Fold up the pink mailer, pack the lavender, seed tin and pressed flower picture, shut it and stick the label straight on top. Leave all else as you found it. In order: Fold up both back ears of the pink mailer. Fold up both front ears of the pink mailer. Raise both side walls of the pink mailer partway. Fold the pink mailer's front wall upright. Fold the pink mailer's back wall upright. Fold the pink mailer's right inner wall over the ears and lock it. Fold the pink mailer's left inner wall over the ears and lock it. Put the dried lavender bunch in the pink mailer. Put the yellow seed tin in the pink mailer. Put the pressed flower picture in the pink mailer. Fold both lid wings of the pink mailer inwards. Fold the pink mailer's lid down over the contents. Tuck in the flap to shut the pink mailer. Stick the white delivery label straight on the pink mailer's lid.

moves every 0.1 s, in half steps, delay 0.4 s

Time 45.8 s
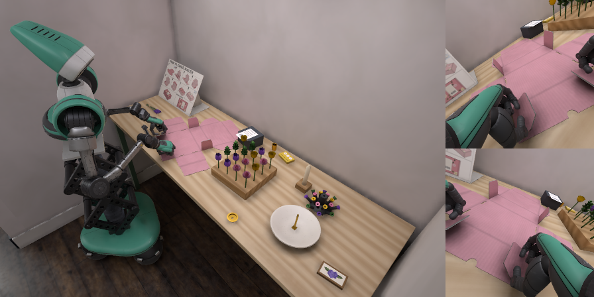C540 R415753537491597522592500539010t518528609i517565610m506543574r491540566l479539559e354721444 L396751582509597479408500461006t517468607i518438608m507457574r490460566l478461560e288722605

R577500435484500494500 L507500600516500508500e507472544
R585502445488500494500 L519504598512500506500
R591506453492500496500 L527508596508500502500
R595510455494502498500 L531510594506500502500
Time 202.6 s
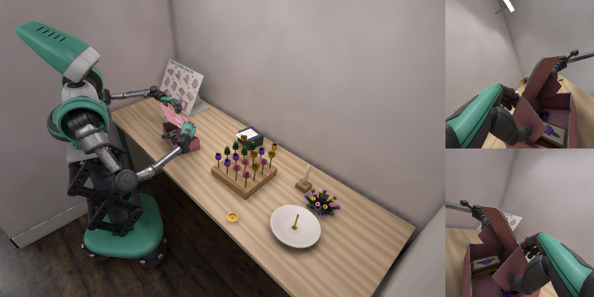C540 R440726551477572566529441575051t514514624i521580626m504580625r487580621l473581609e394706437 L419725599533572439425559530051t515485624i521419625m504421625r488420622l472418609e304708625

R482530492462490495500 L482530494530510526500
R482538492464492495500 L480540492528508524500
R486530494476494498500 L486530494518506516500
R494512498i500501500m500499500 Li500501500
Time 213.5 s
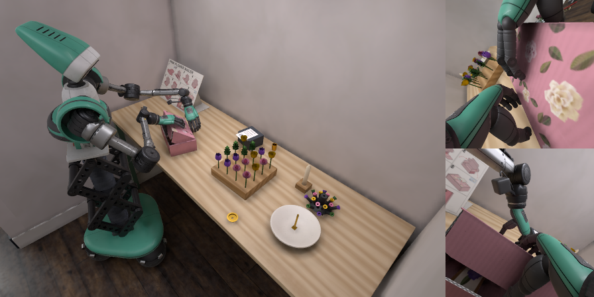C540 R425730568530593518586465536093t514485622i521591625m504596627r488591623l472593608e411701466 L448742583511599505469499595050t515486624i520421625m504421625r488420622l472418609e356696616

R504516500494500516500i499494500m501489499
R502518500m501486500
hold
hold
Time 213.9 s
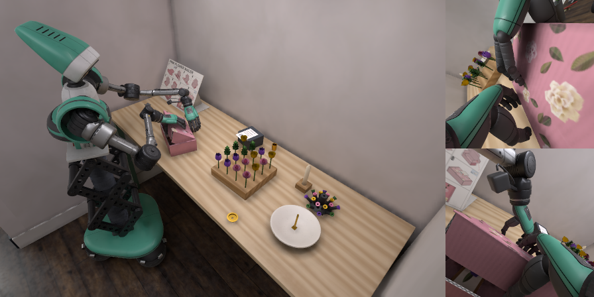C540 R426731569519597514590477538094t515485622i521594626m504594625r488592623l472593608e412699468 L448742583511599505469499595050t515486624i520422625m504421625r488420622l472418609e356696616

R500520500494502514500i501496500m500497502
R498522500492502518500i501494500m501495503
R498526498490502522500i501491500m501492504 Li502497501
R498526498490504522500i500487500
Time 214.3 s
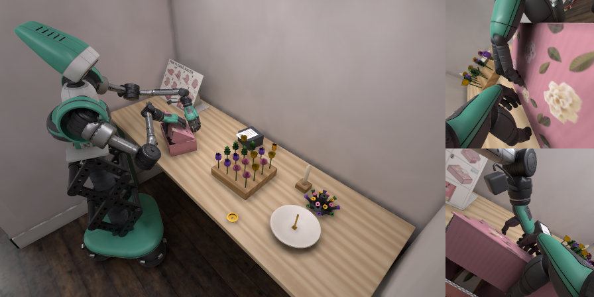C540 R426731569516598513590480538094t515484622i521593625m504593624r487592622l472593608e412699468 L448742583511599505469499595050t515486624i521421625m504421625r488420622l472418609e356696616

R498528500i500484501m501487502
hold
R498528498494500516500
hold
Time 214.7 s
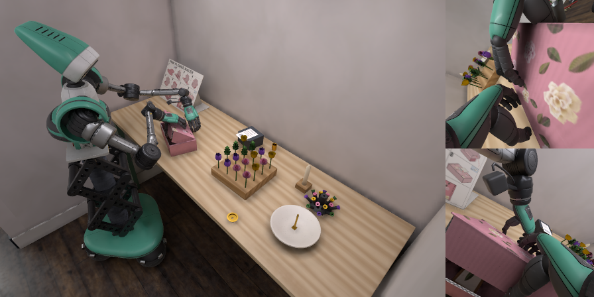C540 R426731569513599511591484538096t514484622i521595624m504597625r487593621l472593608e412699469 L448742583511599505469499595050t515486624i521421625m504421625r488420622l472418609e356696616

Li503499499
L500496500
R498528498494500514500 L504464510498500502500
R498526498494500512500i499497501 L504430522496498502500i502498500
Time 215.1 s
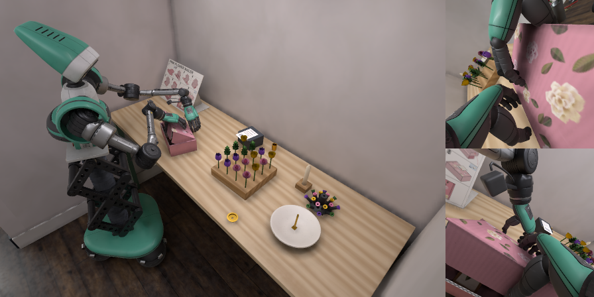C540 R426731569511599511592486537096t515483621i522593625m505596626r488593622l472593608e412699470 L448742583511599505469499595051t515486624i521420626m504421625r488420622l472418609e356696616

R498524498494500512500i499495501 L487422546494490504500i500499500e487472538
R498522498494500512500i498493502 L469438564492480506500i498501500
R498522498496500510500i498489502 L455452575490472508500
R496520498i498486502 L449458569488470510500
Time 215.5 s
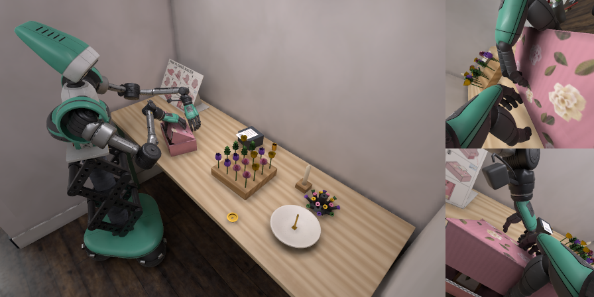C540 R426731569511599511592486537096t515483621i522593625m505596627r488593622l472593608e412699470 L448737584511599504469499595051t515486624i523420625m504421625r488420622l472418609e357695616

R496518498496500508500i499485500 L445470553484472508500
L443480535480472506500
R496516498496500508500 L442488525478472506500
R496514498496502506500i501497499 L440490521478474506500
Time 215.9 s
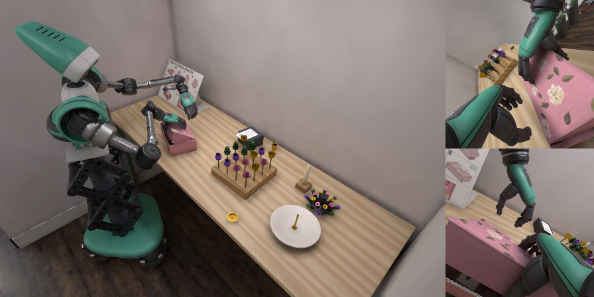C540 R425731569512599511592484537096t515483621i521594626m505596627r488593622l472593608e412699470 L441724597507600500455503589051t515486624i522420625m504421625r488420622l472418609e350691625

R496512498i502496499r500498499 L440492519478474506500
R494510498498500506500i502494499m500488501r500497499 L440494515478474504500
R496508498498500504500i501492500m500487501 L434496497480478504500
R496508498i499491502r500498499 L432498477484484504500
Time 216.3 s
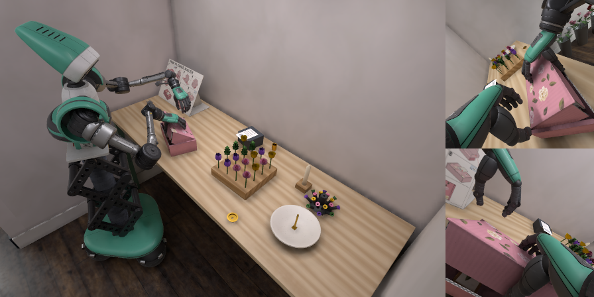C540 R425731569513598511591483537095t515483621i520592625m505595627r488592622l472593608e412699469 L429720603504599487438512577051t515486624i521420625m504421625r488420622l472418609e336693632

R496508498498500504500 L446506473492492502500
L466516484
R496510498i499499500 L482520492e478492504
R496512498496500508500i498499500 L490516496
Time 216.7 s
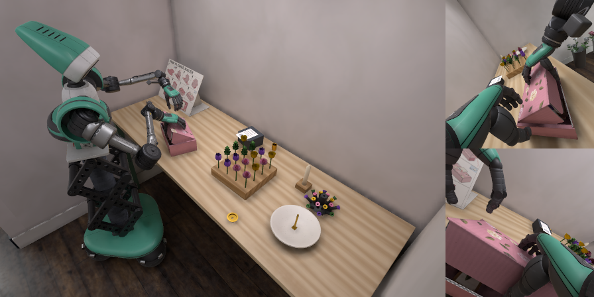C540 R425731569514598511591482537094t515484622i522591624m505595628r488591621l472593608e412700469 L416719604504596474425521563051t515486624i521420625m504421625r488420622l472418609e318693637

R496514498i498498500m500487501 L492512498
R496514498i498496500 L492510498
Ri498495500 L496508498
Ri499493500 L498506498
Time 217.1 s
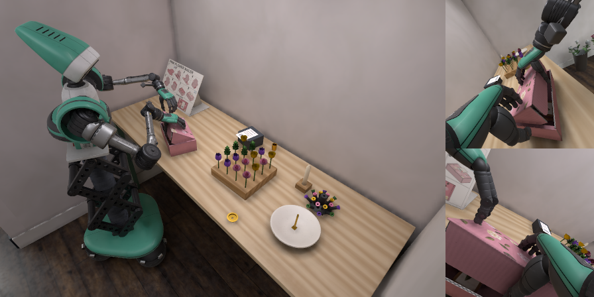C540 R425730569515598512591482537094t515484622i522591625m505595628r488590620l472593608e412700469 L410721601505596472424522561051t515486624i521420625m504421625r488420622l472418609e308691638

Li500502500
hold
R500512498
R502516500496502510500 L498508498i500502501
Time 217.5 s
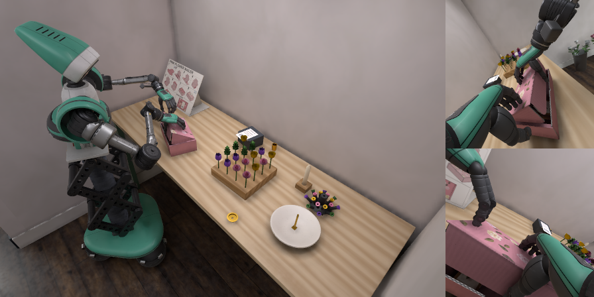C540 R425731569514598511591482537094t515484622i520592625m504596629r488590620l472593608e411700469 L408723601505596472424522561051t515486624i521420625m504421625r488420622l472418609e307691638

R502518500496502512500 L496512498i501503501
R504520500494502514500 L496514498
R508524500494500514500i502499501 L496516496
R508524500494500516500 L496520496
R504524500494502518500i503497502 L494524496i502504499
R502520500494502518500 L496520498i501504499
